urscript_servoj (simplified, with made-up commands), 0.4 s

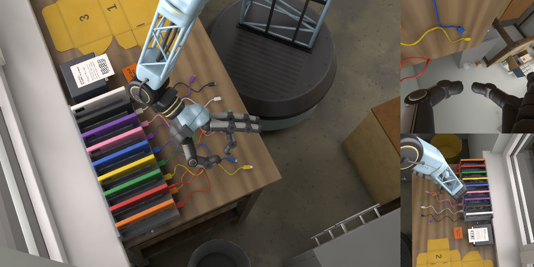R joints 10 58 -11 104 -97 -71 -38, 721 33 875, 23 84 -49, -75 47 47, 15, tips 0 -20 158, 30 124 157, 0 19 160, -30 125 157. Torso joints 563. Camera 1074 108 2052, -31 -13 -94, -38 92 0
servoj([0.1726, 1.0184, -0.1899, 1.8156, -1.6905, -1.2430, -0.6715])
rq_move(229)
set_thumb([0.000, -0.020, 0.158])
set_index([0.030, 0.124, 0.157])
set_middle([0.000, 0.019, 0.160])
set_ring([-0.030, 0.125, 0.157])
set_torso([0.563])

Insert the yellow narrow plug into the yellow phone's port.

servoj([-0.0260, 0.9892, -0.2836, 1.7201, -2.0186, -1.1342, -0.8297])
set_thumb([0.000, -0.021, 0.158])
set_index([0.030, 0.125, 0.157])
set_middle([0.000, 0.018, 0.160])
